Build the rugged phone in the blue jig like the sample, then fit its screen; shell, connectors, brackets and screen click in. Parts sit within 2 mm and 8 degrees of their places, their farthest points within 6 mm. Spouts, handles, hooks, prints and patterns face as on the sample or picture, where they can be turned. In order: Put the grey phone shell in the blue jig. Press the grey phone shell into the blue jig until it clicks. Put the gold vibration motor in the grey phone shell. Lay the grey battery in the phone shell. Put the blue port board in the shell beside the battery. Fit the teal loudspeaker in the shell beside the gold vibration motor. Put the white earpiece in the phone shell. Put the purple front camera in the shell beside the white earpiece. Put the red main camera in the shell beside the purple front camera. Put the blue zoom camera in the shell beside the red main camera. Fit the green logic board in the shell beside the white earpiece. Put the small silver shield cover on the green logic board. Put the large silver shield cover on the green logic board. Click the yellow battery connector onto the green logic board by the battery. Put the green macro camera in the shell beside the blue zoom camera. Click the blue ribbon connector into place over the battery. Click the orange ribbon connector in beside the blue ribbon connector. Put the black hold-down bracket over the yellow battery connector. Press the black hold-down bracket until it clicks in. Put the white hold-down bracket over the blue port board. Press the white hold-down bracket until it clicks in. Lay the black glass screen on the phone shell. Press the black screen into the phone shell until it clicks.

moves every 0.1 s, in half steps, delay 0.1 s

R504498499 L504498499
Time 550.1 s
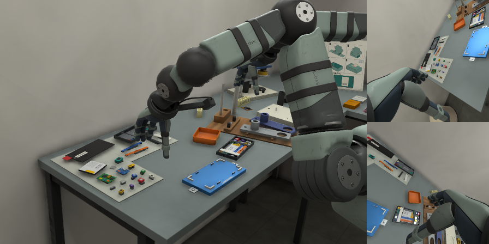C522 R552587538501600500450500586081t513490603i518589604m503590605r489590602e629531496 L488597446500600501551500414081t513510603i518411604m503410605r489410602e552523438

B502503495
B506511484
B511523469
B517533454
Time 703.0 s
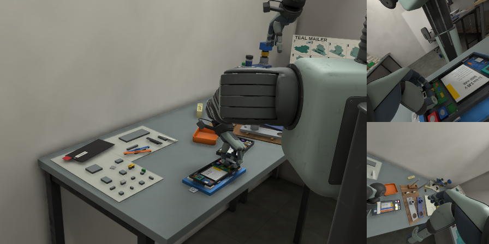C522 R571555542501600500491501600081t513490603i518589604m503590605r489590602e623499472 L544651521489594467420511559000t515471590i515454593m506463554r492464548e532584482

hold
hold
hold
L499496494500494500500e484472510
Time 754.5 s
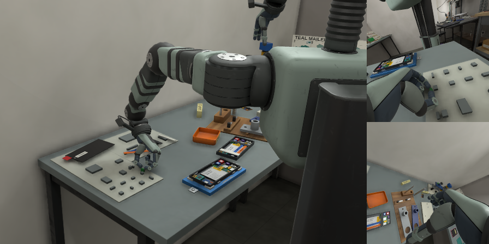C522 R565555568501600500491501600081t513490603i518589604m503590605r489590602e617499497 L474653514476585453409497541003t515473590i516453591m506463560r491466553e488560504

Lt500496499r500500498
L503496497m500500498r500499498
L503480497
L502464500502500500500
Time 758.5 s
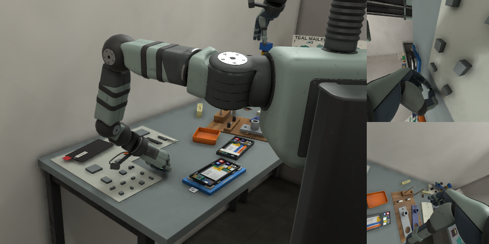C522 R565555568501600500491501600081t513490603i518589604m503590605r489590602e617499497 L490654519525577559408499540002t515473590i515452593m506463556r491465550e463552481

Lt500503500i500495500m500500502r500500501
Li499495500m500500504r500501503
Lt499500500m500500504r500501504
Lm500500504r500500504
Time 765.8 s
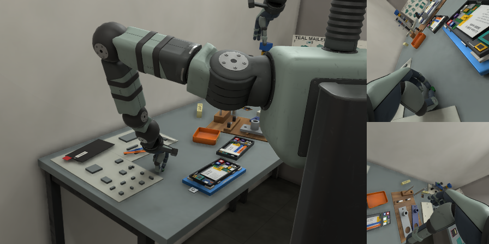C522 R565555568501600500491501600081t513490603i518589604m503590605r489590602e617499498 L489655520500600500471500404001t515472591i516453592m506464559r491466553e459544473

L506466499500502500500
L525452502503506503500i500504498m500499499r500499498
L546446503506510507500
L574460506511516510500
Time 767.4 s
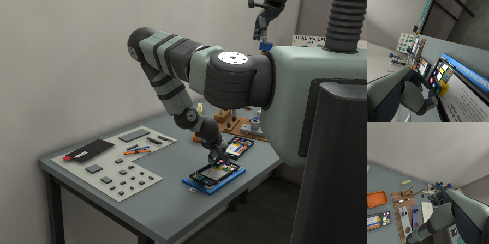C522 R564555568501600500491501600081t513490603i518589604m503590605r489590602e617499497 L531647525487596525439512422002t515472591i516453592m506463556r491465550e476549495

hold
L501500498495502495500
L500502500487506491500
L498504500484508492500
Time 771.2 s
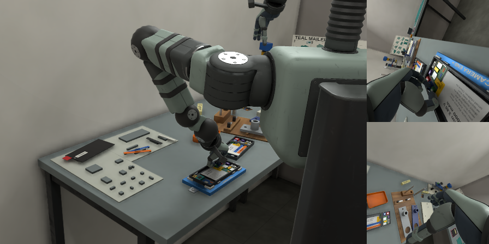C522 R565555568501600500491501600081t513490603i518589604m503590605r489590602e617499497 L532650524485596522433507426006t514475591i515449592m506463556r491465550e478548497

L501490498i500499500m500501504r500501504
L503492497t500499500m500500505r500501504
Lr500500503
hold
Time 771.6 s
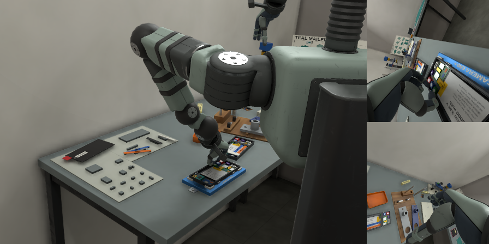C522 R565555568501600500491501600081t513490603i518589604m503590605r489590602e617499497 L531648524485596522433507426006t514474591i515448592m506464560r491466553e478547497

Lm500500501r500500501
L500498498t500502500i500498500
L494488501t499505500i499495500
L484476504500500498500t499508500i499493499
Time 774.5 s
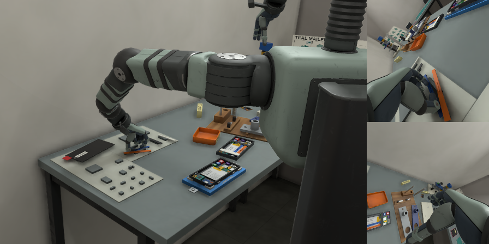C522 R565555568501600500491501600081t513490603i518589604m503590605r489590602e617499497 L465654551501600500425501434011t514477591i515444591m506463562r491466555e468561487

Lt500498500i500505500
Lt500497500i501505500
Lt500501499i500501499
Lt500498498i501503498m500500499r500500499
Lm500500497r500500498
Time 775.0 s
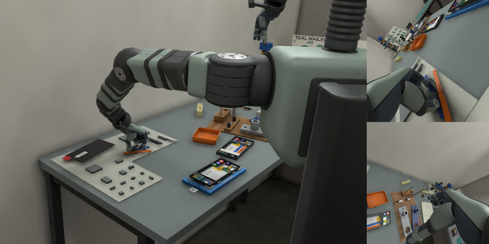C522 R565555568501600500491500600081t513490603i518589604m503590605r489590602e617499497 L466654551501600500425501434008t515476591i515448592m506463562r491466555e468561487

Lt500497499
L503498497m500500497r500500498
L503496497i500504499m500500497r500500498
L503482497r500500498
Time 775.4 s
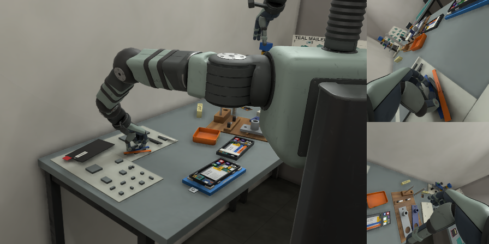C522 R564555568501600500491500600081t513490603i518589604m503590605r489590602e617499497 L465654551501600500425501434008t515476590i515448591m506463559r491466553e468561487

L507466496
L525456486m500500499r500499498
L548456470500496502500
L569464456500494500500
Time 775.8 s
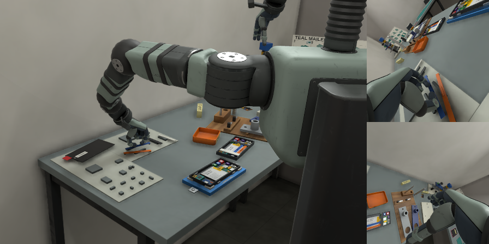C522 R564555568501600500491501600081t513490603i518589604m503590605r489590602e617499497 L468648550501600500425501434008t515476591i515448592m506463556r491466551e467553486

L582476449500492500500
L587486445500492500500e495456481
L587490445498492500500
L587494445498492500500
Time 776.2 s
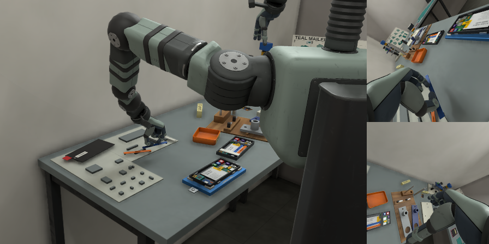C522 R565555568501600500491501600081t513490603i518589604m503590605r489590602e617499497 L484643539500600501429500430007t515476590i515448592m506463556r491465550e466538482

L589496445500494498500
L589498445500494498500
L587498445500492500500
L588500447500492500500
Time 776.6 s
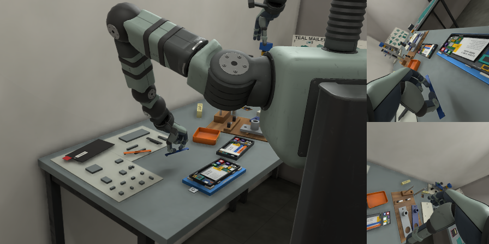C522 R565555568501600500491501600081t513490603i518589604m503590605r489590602e617499497 L503642527500600500433500426007t515476590i515448592m506463556r491465550e467533480

L586504448500492500500
L582506449500492498500e513522526
L577508452500494498500e514528530
L565510461500494500500e516528533
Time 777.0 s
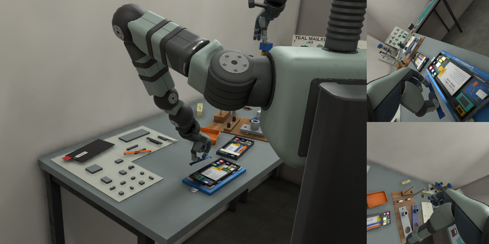C522 R565555568501600500491501600081t513490603i518589604m503590605r489590602e617499497 L521643516500600500438500421007t515476590i515448592m506463556r491465550e469535484

L550514469t500499499i500503498e518532531
L529516483500498500500m500500501r500500501e511528520
L511516493
L501512498i500503499
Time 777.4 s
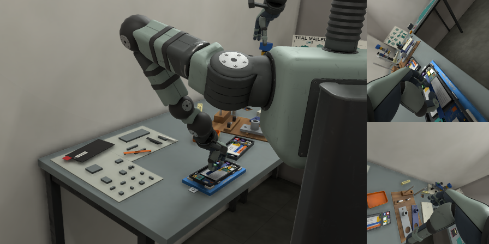C522 R565555568501600500491501600081t513490603i518589604m503590605r489590602e617499497 L532646509500600499441500419008t515476590i515448592m506463556r491465550e472542490

hold
hold
hold
L502500500496498493500
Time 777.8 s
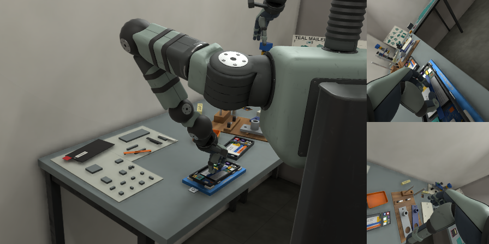C522 R564555568501600500491501600081t513490603i518589604m503590605r489590602e617499497 L532647509501600499441500419008t515476590i515448592m506463557r491465551e472543491

L500502500494496485500
L498502500493496481500
L498502499492496483500
L500504500496496491500
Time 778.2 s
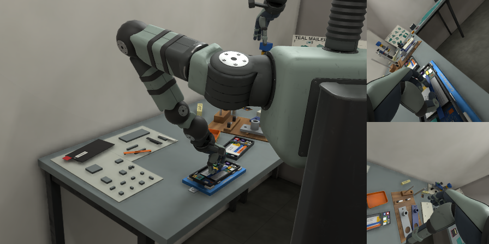C522 R565555568501600500491501600081t513490603i518589604m503590605r489590602e617499497 L532648509510599495443502418008t515476590i515448592m506463557r491465551e470545488

L502506500
L504506499
hold
L501502498
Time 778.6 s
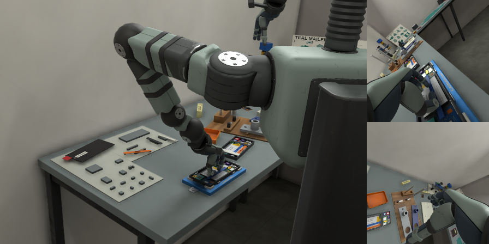C522 R565555568501600500491501600081t513490603i518589604m503590605r489590602e617499497 L532649509514599494444503417008t515476590i515448592m506463557r491465551e469546488

hold
L501502498
L501504498
hold
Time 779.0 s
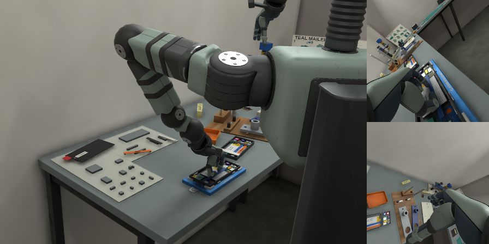C522 R565555568501600500491501600081t513490603i518589604m503590605r489590602e617499497 L532650509514599494444503417008t515476590i515448592m506463557r491465551e469547488

hold
L501508498t500498500
L501512496t501497499i501505498m500500499r500500499
L499516496t501496499m500500498r500500498
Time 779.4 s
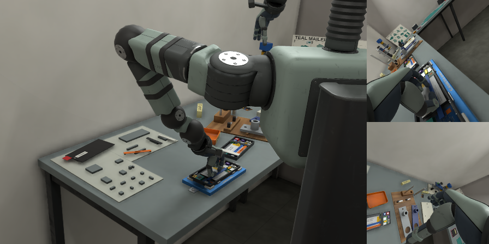C522 R565555568501600500491500600081t513490603i518589604m503590605r489590602e617499498 L532650509515599494444503417008t515476590i515448591m506463557r491465550e469547488

L499520494i501506498
L499520494t500495499m500500498r500499498
Lm500499498
hold
hold
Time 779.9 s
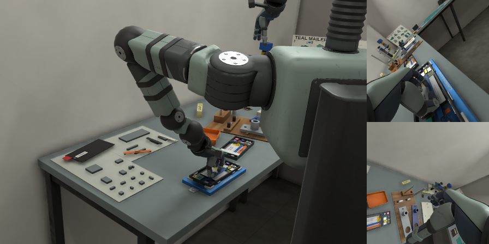C522 R565555567501600500491500600081t513490603i518589604m503590605r489590602e617499498 L532651509515599494444504417008t515475589i515447590m506462554r491464548e469548488

L499514496t500497499i501505499
L501506498t500499500i500502500
L501500498t500501500i499500500
L502494500i500499500
L502494500500500500500t500502500
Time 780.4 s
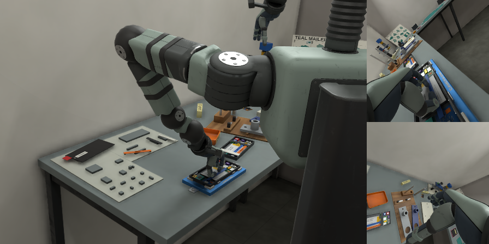C522 R565555568501600500491501600081t513490603i518589604m503590605r489590602e617499498 L532650509514599494444503417008t515476590i515447591m506462553r491464548e469547488

L503494497i500498500
L503494497t499503500i499496500m500501502r500501501
L501494498m500501504r500501504
L501492498t499501501i499497501m500501506r500501504
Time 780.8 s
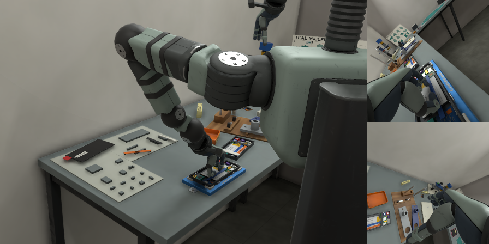C522 R565555568501600500491500600081t513490603i518589604m503590605r489590602e617499497 L532649509514599494444503417012t515478589i515445591m506462554r491464548e469546488

L501490498m500501506r500501505
Lt500500501r500501504
Li500499500m499500503
L502498500
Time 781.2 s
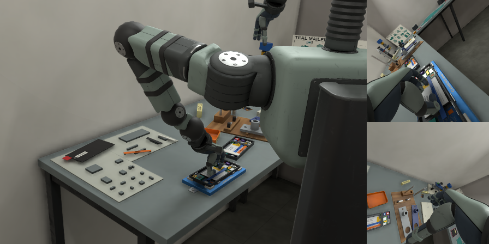C522 R565555568501600500491501600081t513490603i518589604m503590605r489590602e617499497 L532648509514599494444503417014t514479591i514442592m506464561r491466554e469545487

Lr500500501
L502496500t500502500i500499500
L494488501500502500500i500498500
L482480509500506502500
L458482521501510506500
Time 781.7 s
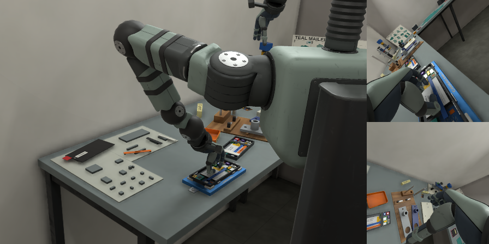C522 R565555568501600500491501600081t513490603i518589604m503590605r489590602e617499497 L531647510514599493444503418016t514481591i514441591m505464562r491466555e469544487

L434486535502514510500
L420488543505516511500
L413490546505518511500
L413492546505520511500e498488490
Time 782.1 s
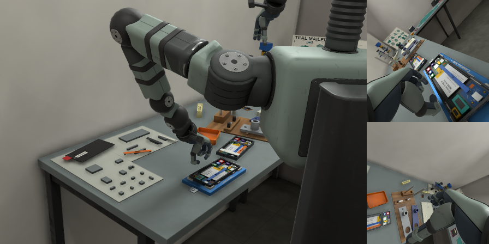C522 R565555568501600500491500600081t513490603i518589604m503590605r489590602e617499497 L518644517508600495435501424017t514481591i514439591m505464562r491466555e467536483

L413494546505520511500e499496496
L411498547507520511500e500504502
L411500547507520511500e502512510
L412502544507518511500e504520516
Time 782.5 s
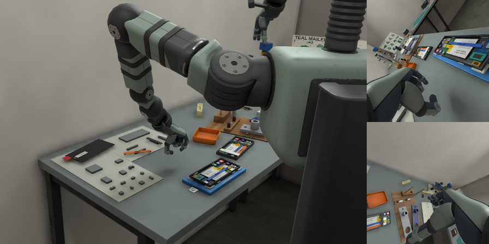C522 R565555568501600500491501600081t513490603i518589604m503590605r489590602e617499497 L497643529499600499424499435017t514481591i514439591m505464562r491466555e467534481

L414504544507518511500e502530516
L418510543507518511500
L421512540509518510500
L438518532508514506500
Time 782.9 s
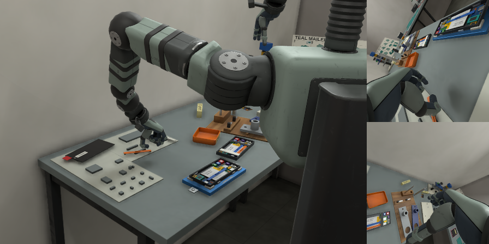C522 R565555568501600500491500600081t513490603i518589604m503590605r489590602e617499497 L477645539492600504416496446017t514481591i514439591m505464562r491466555e467540484

L456522521505510505500
L478522510
L496520501
L503512497
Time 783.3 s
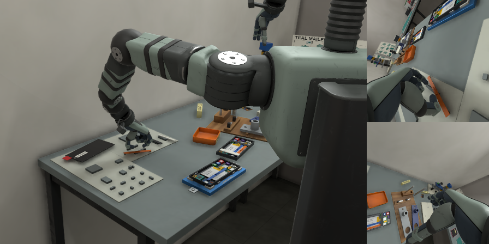C522 R564555568501600500491501600081t513490603i518589604m503590605r489590602e617499497 L467650545489599509412495453017t514481591i514439591m505464562r491466555e468550487

hold
hold
hold
L501502498t500496500i500503500
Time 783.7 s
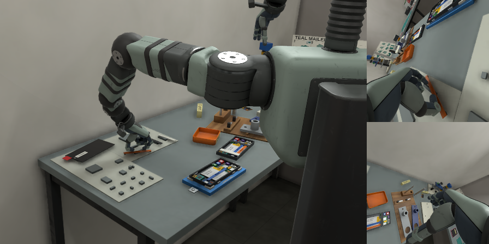C522 R565555568501600500491500600081t513490603i518589604m503590605r489590602e617499497 L467652545489599509412494453017t514481591i514439591m505464562r491466555e468552487

L501506496t500495500i500505500
L501504498i500505500
Li501505500
Li501505500
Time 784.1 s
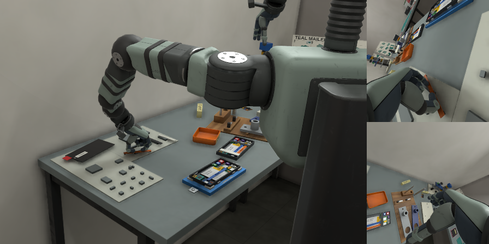C522 R565555568501600500491501600081t513490603i518589604m503590605r489590602e617499497 L466653545489599509412495453010t514477591i514444592m505464562r491466555e468553487

Lt501499500i501505500
Lt500498500i500505500
Lt500501500i500501500
Lt500498498i500503498m500500499r500500499
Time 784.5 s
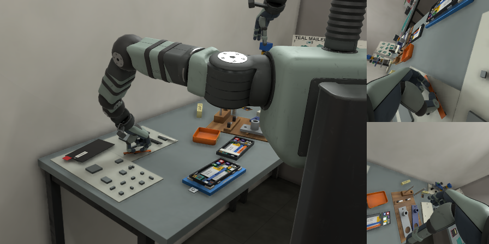C522 R565555568501600500491501600081t513490603i518589604m503590605r489590602e617499497 L467653545489599509412495453008t514476591i515448592m505464562r491466555e468553487

Lm501500497r500500497
Lt501496499i501503499
Lm500500497r500500498
L503496497m500500497r500500498
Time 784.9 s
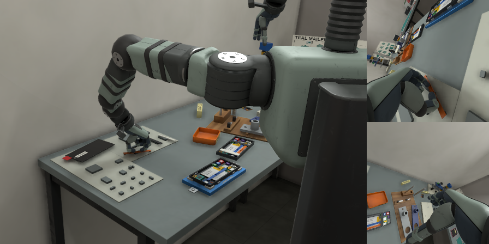C522 R565555568501600500491501600081t513490603i518589604m503590605r489590602e617499497 L466653545489599509412494453008t514476590i515448592m506464559r491466553e468553487

L503482497t500497499r500500498
L505466497502498500500
L526456487502496500500
L549458471498492499500i500504498m500499499r500499499
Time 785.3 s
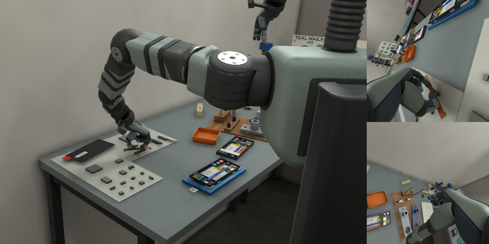C522 R564555568501600499491501600081t513490603i518589604m503590605r489590602e617499497 L467648545489599509412495452007t514476591i516448592m505464557r491466551e467549486

L571466462497490497500
L584478455497486495500
L589486451497486495500e500464484
L589492451497486495500e499478488
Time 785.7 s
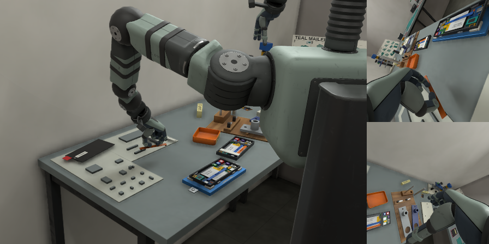C522 R565555568501600500491501600081t513490603i518589604m503590605r489590602e617499497 L483642536491599506417496444008t514476591i515448592m505463556r491465550e467536483

L589494451495486495500e502482493
L589496451497486495500
L591498451497486495500
L591500453497484495500
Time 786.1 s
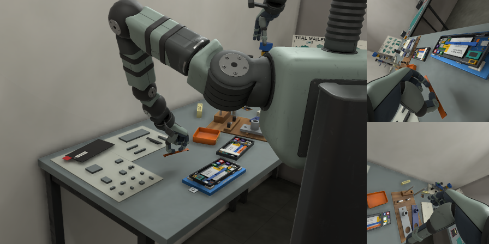C522 R565555568501600500491501600081t513490603i518589604m503590605r489590602e617499497 L502641525494600503424498435008t514476591i515448592m505463556r491465550e467531480

L589504453499484494500
L587506452499486494500
L583506453499488494500
L578508456499488494500
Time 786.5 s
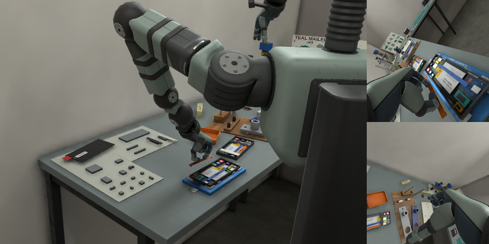C522 R565555568501600500491500600081t513490603i518589604m503590605r489590602e617499497 L522642514498600500432499427008t514476591i515448592m505463556r491465550e469533484

L565512463499488496500
L549514473499492496500
L529516485500496498500
L511518493
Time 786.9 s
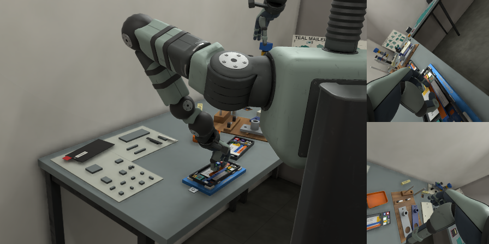C522 R565555568501600500491501600081t513490603i518589604m503590605r489590602e617499497 L534645507501600499437500422008t514476591i515448592m505463556r491465550e473541491

L501512498
hold
hold
hold
L502500500495498495500
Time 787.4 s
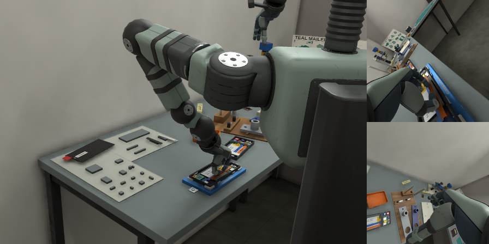C522 R564555568501600500491501600081t513490603i518589604m503590605r489590602e617499497 L535647507501600499437500422008t514476591i515448592m505463556r491465550e474544492

L500500500489498490500
L500502500487498489500
L500502500487498489500
L501504498492500492500
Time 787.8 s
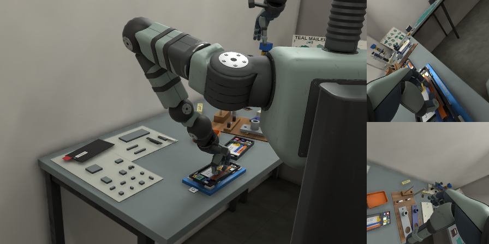C522 R565555568501600500491500600081t513490603i518589604m503590605r489590602e617499497 L535648507507599493439499421008t514476591i515448592m505463556r491465550e474543492

L501506498
L501506498
L502504500
L502502500
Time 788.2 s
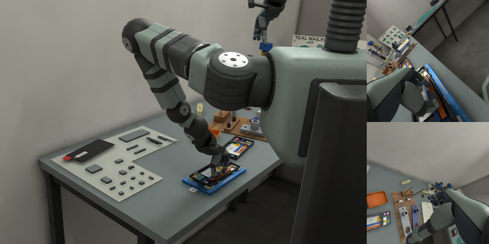C522 R565555568501600500491501600081t513490603i518589604m503590605r489590602e617499497 L535649507511599489438498421008t514476591i515448592m505463556r491465550e473543492

L501502498
L501502498
L501504498
hold
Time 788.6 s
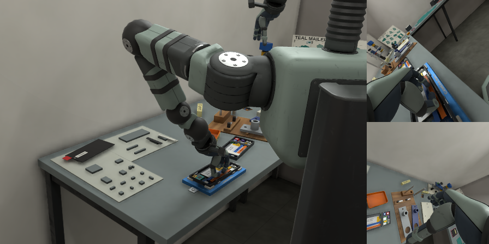C522 R565555568501600500491501600081t513490603i518589604m503590605r489590602e617499497 L535650507511599489438498421008t514476591i515448592m505463556r491465550e473544492

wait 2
L501506498t500495498i501505498m500500499r500500499
L501512498i501506498m500500498r500499498
L499516496m500500498
L499522494t500494498m500500498r500499498
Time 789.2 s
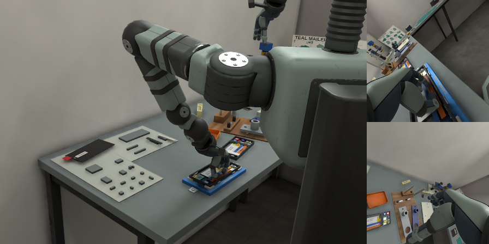C522 R565555568501600500491500600081t513490603i518589604m503590605r489590602e617499497 L535650507511599489439499421008t514476590i515448591m505463555r491465549e473545492

L499520494499500502500
hold
hold
L501512496t500497499i500504499
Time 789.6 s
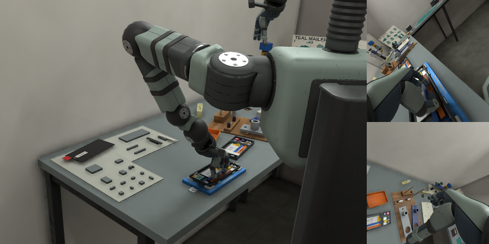C522 R565555567501600500491500600081t513490603i518589604m503590605r489590602e617499498 L535651507511599490439499421008t514476590i515448590m506463553r491464547e473545492

L501506498t500499500i500501500
L501498498t500501500i500499500
L502492500
Lt500502500i500498500
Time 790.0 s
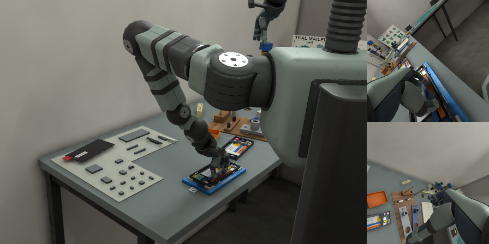C522 R565555568501600500491501600081t513490603i518589604m503590605r489590602e617499497 L535650507511599489439498421008t514476590i515447590m506463553r491464547e474545493

L503494497t500502500i500498500m500500501r500500501
Lt499503500i499496500m500501504r500501504
L501494498i499496501m500500505r500502505
L502490500t500501501m500500505r500502506
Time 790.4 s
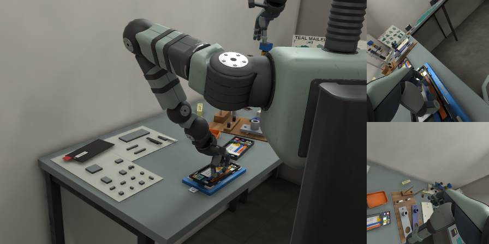C522 R565555568501600500491500600081t513490603i518589604m503590605r489590602e617499497 L535649507511599489439498421012t514479590i515445590m505463555r491464548e474544492

L502490500m500500505
L503494497r500500503
Lm500500503
hold
